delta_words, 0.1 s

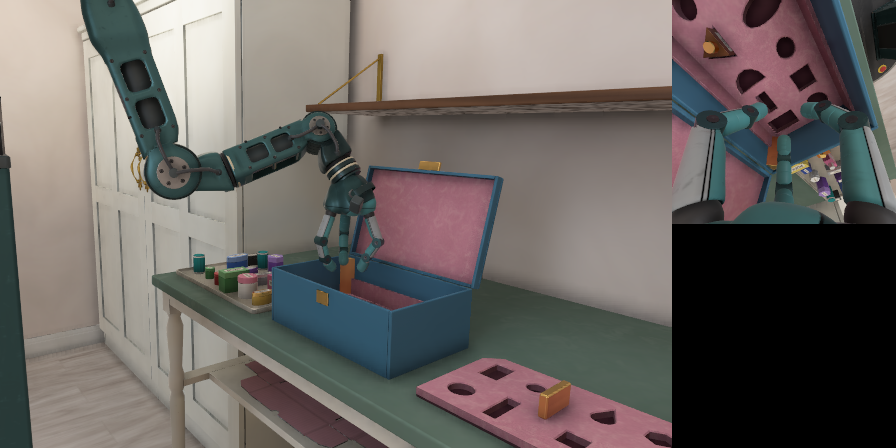R 23 230 936, -3 100 0, -91 -3 41, 46, tips 0 -31 152, 27 16 152, -27 16 153. Base. Camera 349, 0 17 99, 100 -2 0

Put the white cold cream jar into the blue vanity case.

R left 42 up 14 away 28 tipnear 2 cw 2 tipleft 2 close 1t500500500i500499500m501500500 B500500500
